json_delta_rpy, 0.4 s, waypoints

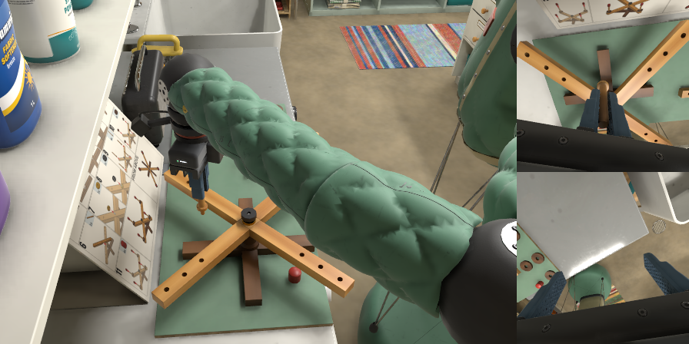R 733 -331 271, 0 0 -100, 0 -100 0, 110. L 640 437 191, 0 0 -100, -3 -100 0, 11. Camera 399 1017 769, 17 -73 -66, -97 -24 1

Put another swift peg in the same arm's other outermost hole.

{"right": {"position": {"x": 0.1, "y": -0.1, "z": -0.3}}, "left": {"position": {"x": 11.4, "y": 117.4, "z": 0.3}, "rotation": {"roll": 0.0, "pitch": -0.1, "yaw": 18.1}, "grip": 0.00}}
